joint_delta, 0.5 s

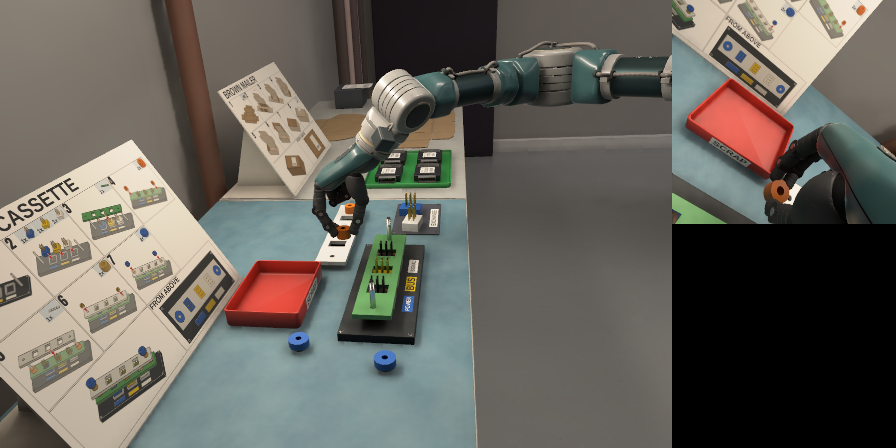R joints 85 46 -83 89 59 -68 51, 667 -192 957, -1 0 -100, 100 -7 -1, 15, tips 16 31 124, 24 61 125, 7 61 126, -10 43 56, -22 42 51. Torso joints 657. Base. Camera 542 588 1325, 16 -90 -42, -99 -13 -9

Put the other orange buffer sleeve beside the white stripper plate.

R466523488369542612370485t501512497i499494498m499494497r500500500l500500500 T496 B500500500
